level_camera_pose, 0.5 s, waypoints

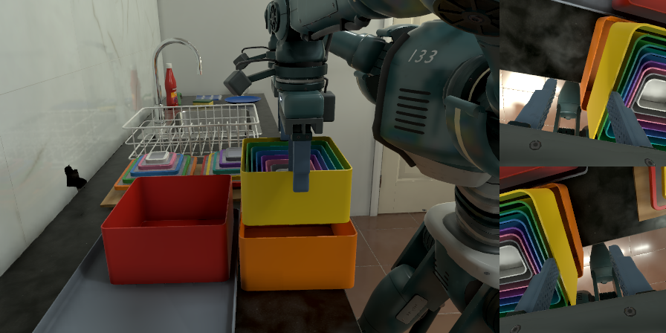R 63 205 797, -1 100 -2, 0 2 100, 60. L 62 204 545, 0 100 2, 0 -2 100, 59. Base. Camera 415, -1 33 94, 100 3 0
R516551449499600498500502600060 L516551386500600502500498600059 B500500500

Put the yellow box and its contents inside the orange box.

R516552450500600501499499600058 L516552385500600500499500600057
